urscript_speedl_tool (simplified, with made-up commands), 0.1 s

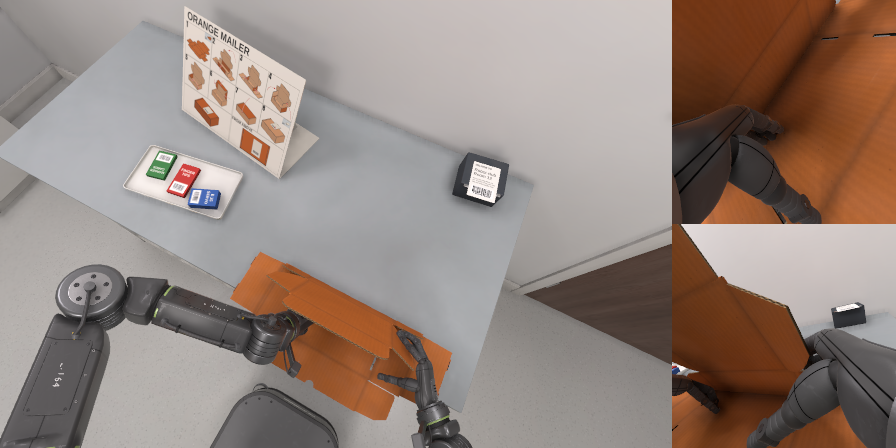R 139 760 12, -73 45 52, 45 -26 85, 81, tips 13 -10 103, 18 88 105, 3 90 106, -11 90 102, -24 88 86. L -47 833 87, -5 100 -4, -74 -6 -67, 81, tips 13 11 103, 18 -89 104, 3 -90 105, -11 -90 102, -24 -88 86. Base. Camera 851, 2 92 39, 100 -2 0

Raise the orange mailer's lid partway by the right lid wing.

right: speedl(in_tool([-0.014, -0.018, -0.002, -0.03, -0.02, -0.10]), a=5)
right: rq_move(0)
right: set_thumb([0.000, 0.000, 0.000])
right: set_index([0.000, 0.000, 0.000])
right: set_middle([0.000, 0.000, 0.000])
right: set_ring([0.000, 0.000, 0.000])
right: set_little([0.000, 0.000, 0.000])
left: speedl(in_tool([0.000, 0.000, 0.000, 0.00, 0.00, 0.00]), a=5)
left: rq_move(0)
left: set_thumb([0.000, 0.000, 0.000])
left: set_index([0.000, 0.000, 0.000])
left: set_middle([0.012, 0.004, 0.005])
left: set_ring([0.000, 0.000, 0.000])
left: set_little([0.000, 0.000, 0.000])
set_base([0.000, 0.000, 0.00])
